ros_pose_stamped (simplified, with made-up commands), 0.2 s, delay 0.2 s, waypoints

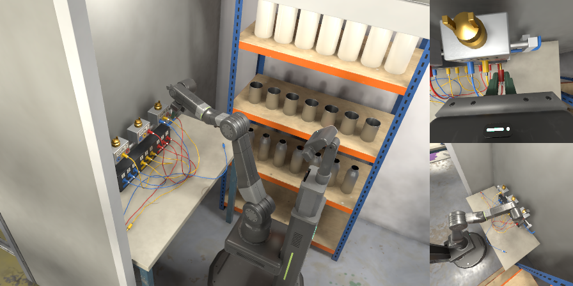R 667 -204 1024, 37 0 -93, -1 -100 0, 12. Base. Camera -249 1150 2256, 33 -68 -66, -88 -47 4
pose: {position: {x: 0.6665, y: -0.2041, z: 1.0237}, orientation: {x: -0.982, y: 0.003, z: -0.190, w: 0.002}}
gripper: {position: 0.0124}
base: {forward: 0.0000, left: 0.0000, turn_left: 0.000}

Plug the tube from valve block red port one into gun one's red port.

pose: {position: {x: 0.6881, y: -0.2048, z: 1.0230}, orientation: {x: -0.981, y: -0.002, z: -0.192, w: 0.000}}
gripper: {position: 0.0004}
base: {forward: 0.0010, left: 0.0001, turn_left: -0.001}
